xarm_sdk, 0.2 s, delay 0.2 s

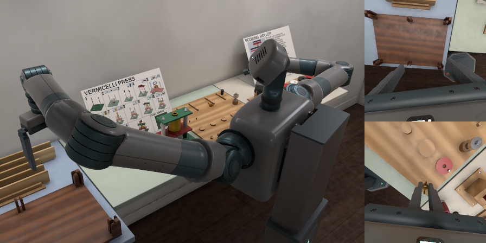R 367 -564 75, 1 0 -100, 37 -93 0, 17. L 500 518 342, 0 0 -100, 0 -100 0, 128. Base. Camera -373 969 1080, 52 -65 -56, -77 -64 3
right.set_servo_cartesian([366.7, -564.0, 74.8, 180.0, -0.4, 21.8])
right.set_gripper_position(115)
left.set_servo_cartesian([500.2, 518.1, 341.5, 180.0, 0.1, 0.1])
left.set_gripper_position(850)
base.move(0.0, 0.0, 0.0)

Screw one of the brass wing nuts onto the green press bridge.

right.set_servo_cartesian([405.1, -465.0, 117.2, 180.2, 0.0, 39.6])
right.set_gripper_position(50)
left.set_servo_cartesian([501.1, 518.5, 340.9, 180.0, 0.1, 0.0])
